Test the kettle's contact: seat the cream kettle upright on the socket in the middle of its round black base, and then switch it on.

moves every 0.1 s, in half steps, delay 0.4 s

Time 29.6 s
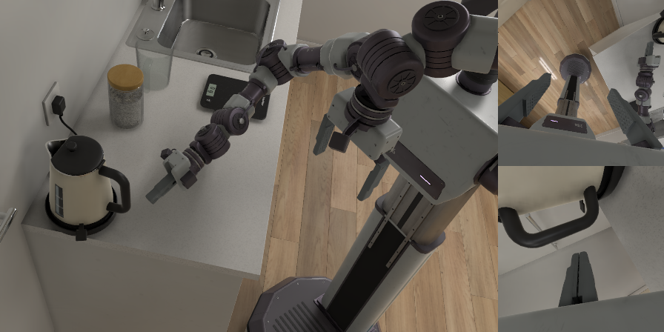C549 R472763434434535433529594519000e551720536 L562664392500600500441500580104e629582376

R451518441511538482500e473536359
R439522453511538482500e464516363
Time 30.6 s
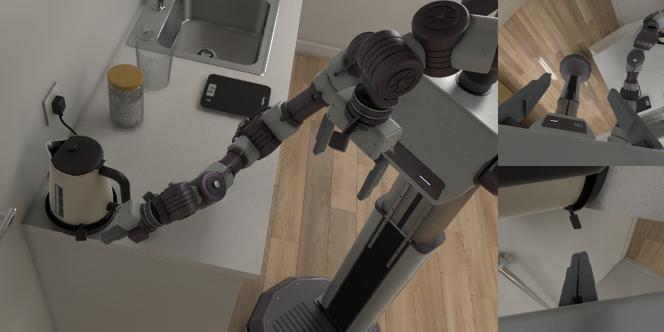C549 R446774415424564489564577504000e541737481 L562664393500600500441500580104e629581377

R482504515
R495498509
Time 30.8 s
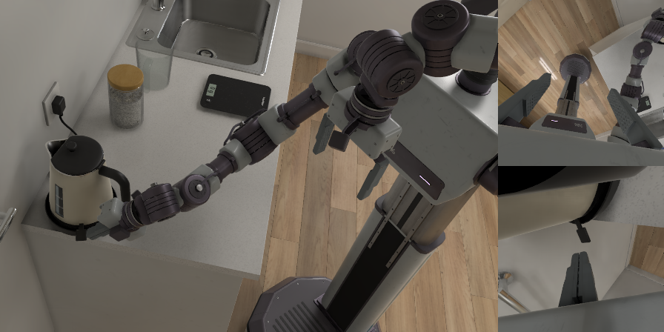C549 R438776419426568499568574499000e537733473 L561664393500600500441500580104e629581377

Re492494502
hold
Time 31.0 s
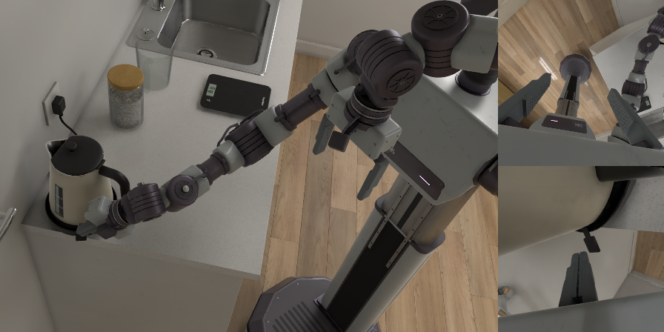C549 R433778422428570504569572497000e534730468 L561664393500600500441500580104e629581377

hold
hold
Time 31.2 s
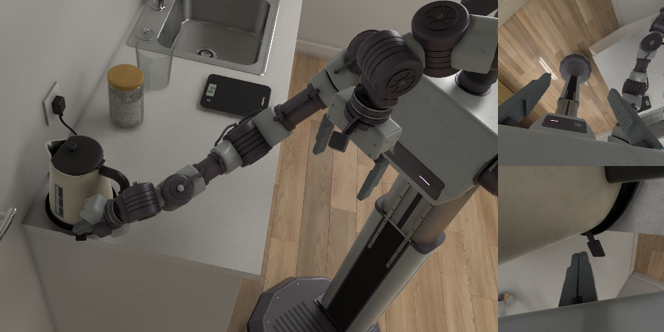C549 R431778423429570505570572496000e532728467 L562664393500600500441500580104e629581376

R503506501
R503514501500502500500
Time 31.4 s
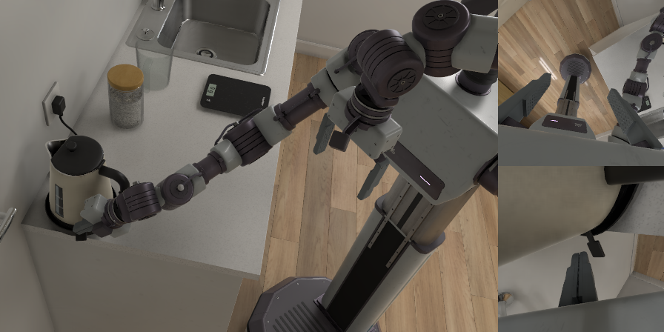C549 R431778423428570505570572496000e532728467 L562664393500600500441500580104e629581376

R503522501
R502520499
